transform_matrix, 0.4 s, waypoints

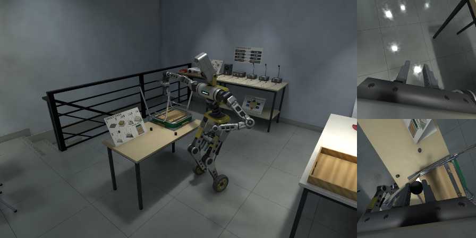R 301 -458 1038, 18 4 -98, 1 -100 -4, 29. L 329 268 720, 52 -7 -85, -14 -99 0, 34. Base. Camera 1430 1507 1720, -51 -76 -40, -83 56 0
right matrix: 0.983 0.011 0.183 0.301 0.003 -0.999 0.041 -0.458 0.183 -0.040 -0.982 1.038; gripper: 0.029
left matrix: 0.842 -0.138 0.521 0.329 -0.117 -0.990 -0.073 0.268 0.526 0.001 -0.850 0.720; gripper: 0.034
base: 0.000 0.000 0.000

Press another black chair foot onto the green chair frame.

right matrix: 0.844 0.416 0.340 0.242 0.384 -0.910 0.158 -0.399 0.374 -0.002 -0.927 1.107; gripper: 0.000
left matrix: 0.842 -0.138 0.522 0.329 -0.117 -0.990 -0.074 0.268 0.527 0.001 -0.850 0.720
